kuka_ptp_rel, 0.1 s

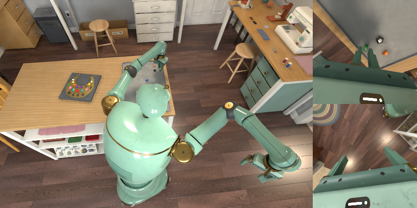R joints 129 13 62 108 15 132 3, 258 -566 193, 0 0 -100, 0 100 0, 110. L joints 100 24 -56 52 115 -136 66, 702 262 41, 2 -1 -100, 13 99 -1, 19. Torso joints 146. Base. Camera -139 -261 1009, 45 30 -84, 56 -83 0

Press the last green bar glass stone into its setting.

; hold
